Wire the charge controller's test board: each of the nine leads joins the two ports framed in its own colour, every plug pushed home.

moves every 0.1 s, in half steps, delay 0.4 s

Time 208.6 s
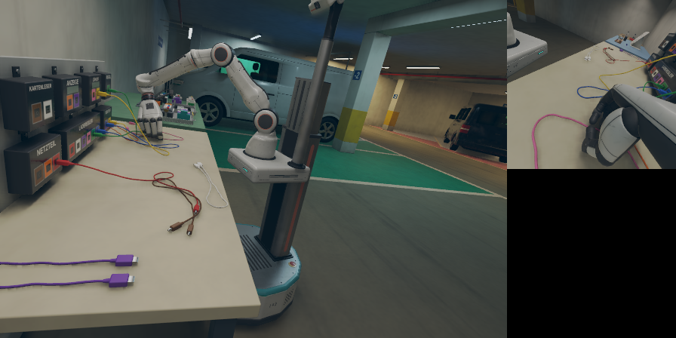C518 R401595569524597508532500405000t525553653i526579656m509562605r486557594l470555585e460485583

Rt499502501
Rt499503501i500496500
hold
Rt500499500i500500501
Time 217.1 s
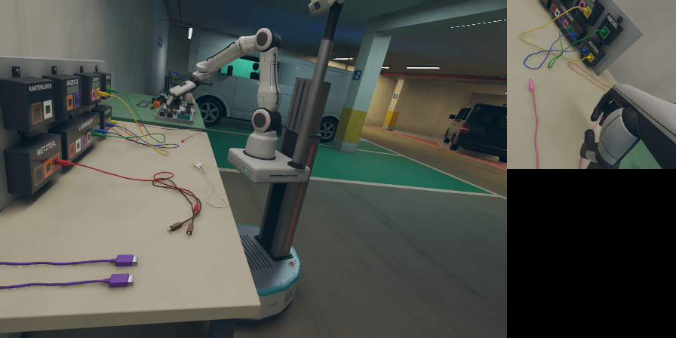C518 R404570620497600504413499450010t525544655i525589656m509562605r486557594l470555585e508460586

R463502495476556508500
R463504495475556506500
R464504494475554506500
R463504493473554508500
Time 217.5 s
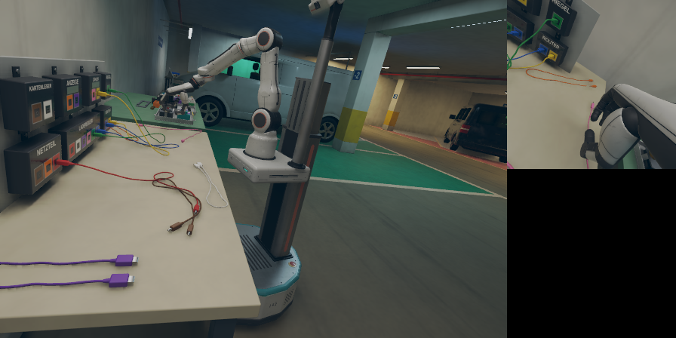C518 R396570619490599489401489493010t525544655i525589656m509562605r486557594l470555585e509460584

R462506491473556508500
R459508491476556508500
R453508489486550506500
R446512485496544504500
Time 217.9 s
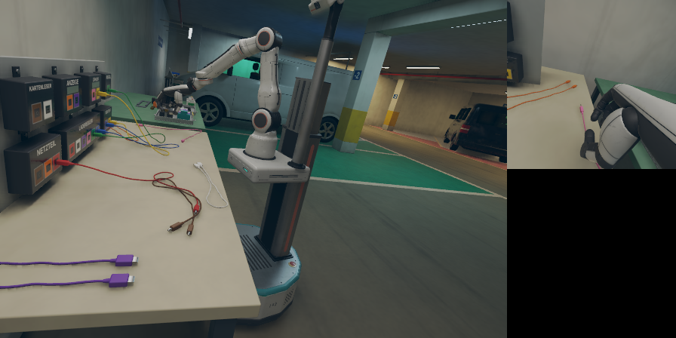C518 R387571618478594475408488537010t525544655i525589656m509562605r486557594l470555585e509460583

R443514482502542504500
R448518482500544503500
R460520484490550505500
R473524488482552508500
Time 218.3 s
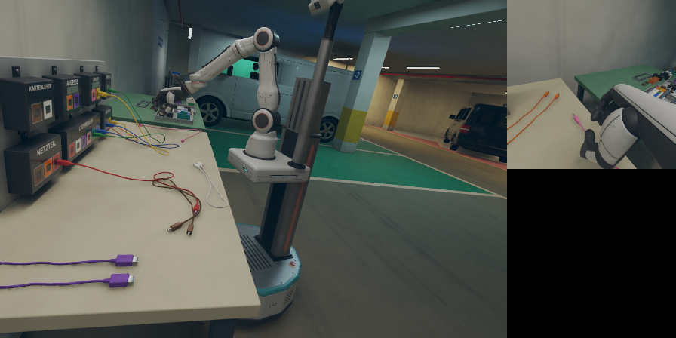C518 R376573617464590475430491570010t525544655i525589656m509562605r486557594l470555585e504461582

R484522493485542508500
R493518496489530506500
R500512497494518503500
R501504499499508501500
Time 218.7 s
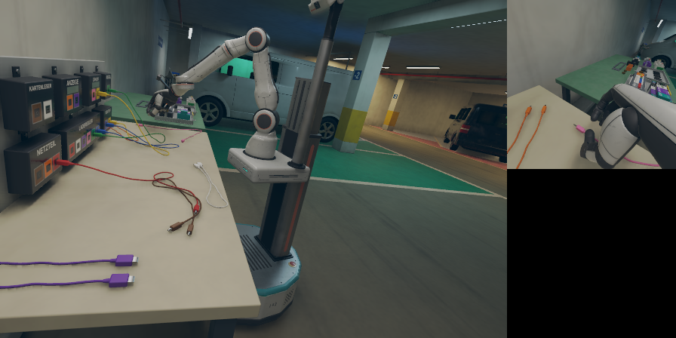C518 R367578615453587484460496592010t525544655i525589656m509562605r486557594l470555585e494463581

hold
hold
hold
hold
